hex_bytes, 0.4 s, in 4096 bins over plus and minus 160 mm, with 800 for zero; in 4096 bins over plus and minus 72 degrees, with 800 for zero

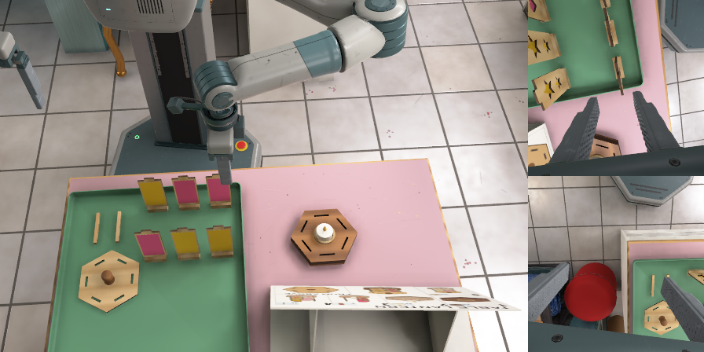R -531 907 795, 0 100 0, 99 0 -11, 128. L -89 1044 714, 1 100 0, -1 0 100, 48. Base. Camera 2055, -1 83 55, 100 1 0

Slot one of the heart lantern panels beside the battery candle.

7FF7FC8018008008000008A58538787FC7FB7E4A0C800800800
